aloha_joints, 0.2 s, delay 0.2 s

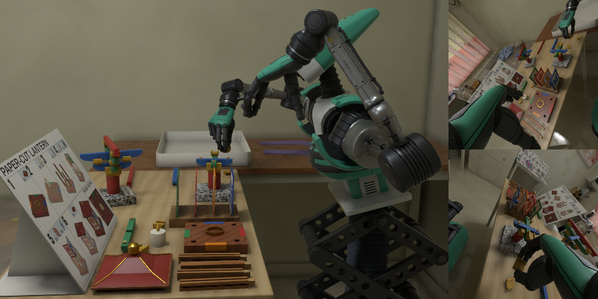R joints 110 83 -80 128 114 -66 -25, 420 -193 136, 0 0 -100, 35 93 0, 21, tips 16 27 124, 23 64 125, 7 63 126, -10 41 57, -21 40 52. L joints 132 102 -55 119 123 -106 1, 297 369 335, 0 -1 -100, -86 50 0, 96, tips 15 12 123, 21 -106 124, 4 -106 125, -13 -107 122, -28 -104 102. Torso joints 136. Base. Camera 392 1473 498, 2 -98 -22, -100 -2 0
[2.299, 1.788, -0.969, 2.076, 2.145, -1.847, 0.022, 1.00, 0.015, 0.012, 0.123, 0.021, -0.106, 0.124, 0.004, -0.106, 0.125, -0.013, -0.107, 0.122, -0.028, -0.104, 0.102, 1.913, 1.446, -1.405, 2.235, 1.985, -1.155, -0.438, 0.22, 0.016, 0.027, 0.124, 0.023, 0.064, 0.125, 0.007, 0.063, 0.126, -0.010, 0.041, 0.057, -0.021, 0.040, 0.052, 0.136, 0.000, 0.000, 0.000]

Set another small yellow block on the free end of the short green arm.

[2.298, 1.792, -0.972, 2.079, 2.145, -1.844, 0.020, 1.00, 0.015, 0.012, 0.123, 0.021, -0.106, 0.124, 0.004, -0.106, 0.125, -0.013, -0.107, 0.122, -0.028, -0.104, 0.102, 2.112, 1.263, -1.441, 2.339, 1.654, -1.183, 0.413, 0.07, 0.016, 0.042, 0.120, 0.023, 0.058, 0.123, 0.006, 0.054, 0.123, -0.010, 0.042, 0.056, -0.021, 0.041, 0.051, 0.137, 0.000, 0.000, 0.000]
